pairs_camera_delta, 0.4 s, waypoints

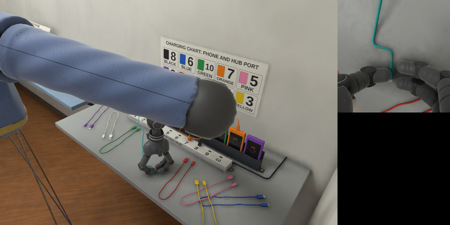R -57 257 1083, -4 86 50, 91 -18 37, 7, tips 0 -15 158, 15 15 160, -15 15 160. Base. Camera 1661, 1 -84 -54

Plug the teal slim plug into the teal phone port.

position x=-9 y=+0 z=+5 rotation rx=-2.6 ry=-0.1 rz=+1.9 grip=-7 thumb thumb_x=+0 thumb_y=+4 thumb_z=+1 index index_x=+0 index_y=-7 index_z=+0 middle middle_x=+0 middle_y=-5 middle_z=+0 | base forward=+0 left=+0 turn_left=+0.0
